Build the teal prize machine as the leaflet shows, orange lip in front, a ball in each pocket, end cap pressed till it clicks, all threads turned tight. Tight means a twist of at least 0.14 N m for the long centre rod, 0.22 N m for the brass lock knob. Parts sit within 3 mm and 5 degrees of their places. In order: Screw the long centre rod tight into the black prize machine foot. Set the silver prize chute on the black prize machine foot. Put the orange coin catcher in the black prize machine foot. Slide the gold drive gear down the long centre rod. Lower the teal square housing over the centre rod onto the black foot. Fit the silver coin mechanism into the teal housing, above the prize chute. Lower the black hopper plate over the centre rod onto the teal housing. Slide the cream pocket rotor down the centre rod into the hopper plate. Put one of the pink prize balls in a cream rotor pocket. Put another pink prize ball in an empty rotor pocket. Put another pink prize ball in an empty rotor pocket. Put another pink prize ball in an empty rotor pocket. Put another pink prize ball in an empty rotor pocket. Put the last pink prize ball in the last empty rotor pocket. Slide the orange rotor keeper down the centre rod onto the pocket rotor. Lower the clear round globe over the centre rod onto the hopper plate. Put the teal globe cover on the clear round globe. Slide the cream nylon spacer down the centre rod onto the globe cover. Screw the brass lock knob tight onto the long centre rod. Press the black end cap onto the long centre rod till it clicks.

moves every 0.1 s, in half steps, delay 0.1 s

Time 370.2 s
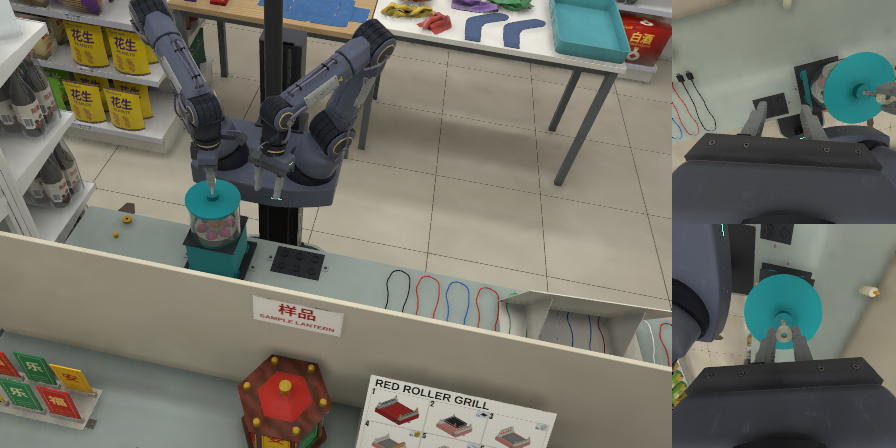C547 R440776539500600500508500400022e399690600 L478771525490598482413500549048e541689583

hold
hold
R498504504
R498510505e506498501
R498516504
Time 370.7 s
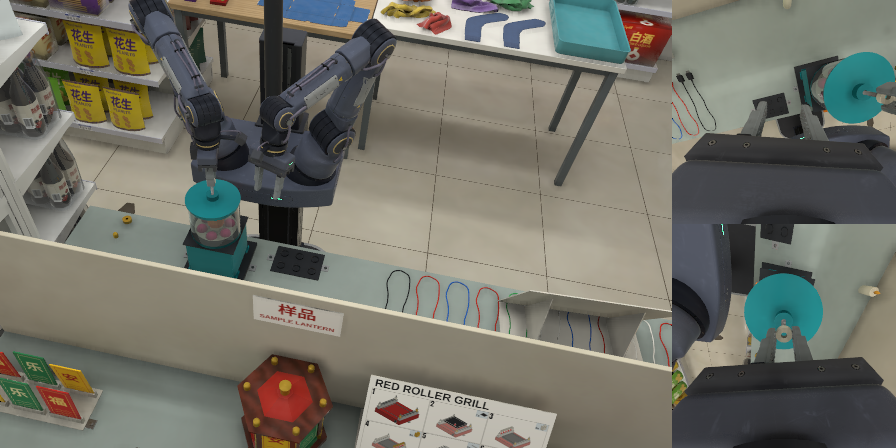C547 R439777539500600500508500400022e400690600 L478771525490598482413500549048e541689583

R501518503
R499512502
hold
hold
